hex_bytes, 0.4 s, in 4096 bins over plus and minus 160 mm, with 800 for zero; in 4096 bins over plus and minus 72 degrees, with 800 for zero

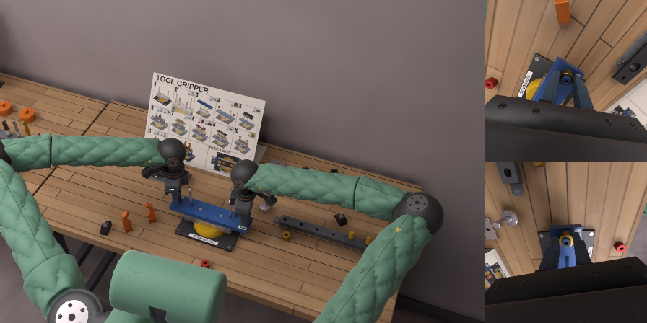R 13 1466 1103, 0 100 0, -19 0 -98, 24. L -207 1466 1190, 0 100 0, 6 0 100, 24. Base. Camera 1566, 0 74 68, 100 0 0

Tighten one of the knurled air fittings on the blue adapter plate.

800800800800800800FFF7FF8018068057FE9E9FFB800800800
